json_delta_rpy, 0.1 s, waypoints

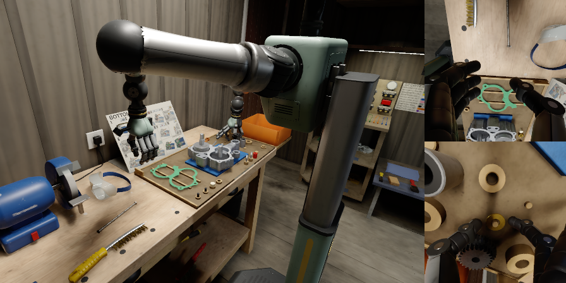R 534 -392 32, 3 3 -100, 76 64 4, 38, tips 0 -29 144, 23 103 129, 0 27 147, -23 101 130. L 451 370 232, -1 0 -100, 100 -1 -1, 42, tips 0 31 144, 23 -30 146, 0 -29 146, -23 -29 146. Base. Camera -198 833 632, 54 -74 -40, -80 -60 4

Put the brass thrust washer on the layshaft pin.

{"right": {"position": {"x": 0.2, "y": 0.2, "z": -1.7}, "rotation": {"roll": 0.0, "pitch": -0.1, "yaw": 0.0}, "thumb": {"thumb_x": 0.0, "thumb_y": -0.2, "thumb_z": -0.1}, "index": {"index_x": 0.0, "index_y": 0.0, "index_z": 0.3}, "middle": {"middle_x": 0.0, "middle_y": 0.4, "middle_z": 0.1}, "ring": {"ring_x": 0.0, "ring_y": 1.0, "ring_z": -0.9}}, "left": {"position": {"x": 0.2, "y": -0.2, "z": 0.0}, "rotation": {"roll": -0.1, "pitch": 0.3, "yaw": 0.3}, "thumb": {"thumb_x": 0.0, "thumb_y": 0.7, "thumb_z": -0.1}, "index": {"index_x": 0.0, "index_y": 0.2, "index_z": 0.0}, "middle": {"middle_x": 0.0, "middle_y": 0.3, "middle_z": -0.1}, "ring": {"ring_x": 0.0, "ring_y": 0.2, "ring_z": 0.0}}, "base": {"forward": -0.2, "left": 0.4, "turn_left": 0.0}}
